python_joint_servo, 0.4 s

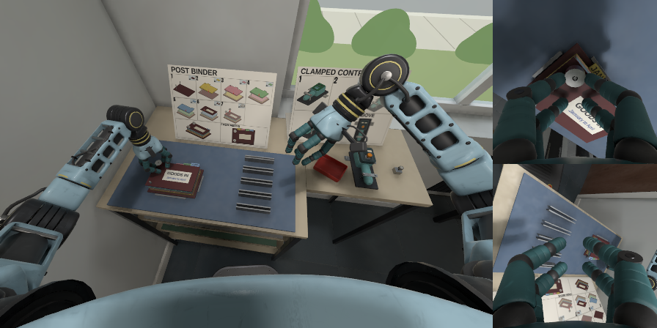R joints 45 53 -35 115 -77 96 124, 390 -146 275, -19 54 -82, -27 78 57, 19, tips 19 -18 131, 19 18 131, -19 18 131, -19 -18 131. L joints 38 38 -36 77 53 -97 148, 512 302 70, -7 -5 -100, 64 -77 0, 21, tips 18 19 132, 19 -19 132, -19 -17 131, -19 18 131. Torso joints 822. Base. Camera 124 -3 651, 54 -2 -84, -5 -100 0
right.servo_j([0.778, 0.928, -0.611, 2.009, -1.348, 1.674, 2.169])
right.gripper.move(0.019)
right.move_thumb(0.019, -0.018, 0.131)
right.move_index(0.019, 0.018, 0.131)
right.move_middle(-0.019, 0.018, 0.131)
right.move_ring(-0.019, -0.018, 0.131)
left.servo_j([0.662, 0.656, -0.624, 1.344, 0.922, -1.688, 2.588])
left.gripper.move(0.021)
left.move_thumb(0.018, 0.019, 0.132)
left.move_index(0.019, -0.019, 0.132)
left.move_middle(-0.019, -0.017, 0.131)
left.move_ring(-0.019, 0.018, 0.131)
torso.move(0.822)
base.move(0.000, 0.000, 0.000)

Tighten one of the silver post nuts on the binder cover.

left.servo_j([0.729, 0.714, -0.758, 1.342, 0.962, -1.671, 1.761])
left.gripper.move(0.004)
left.move_thumb(0.018, 0.006, 0.126)
left.move_index(0.019, 0.002, 0.123)
left.move_middle(-0.019, 0.002, 0.123)
left.move_ring(-0.019, 0.000, 0.124)
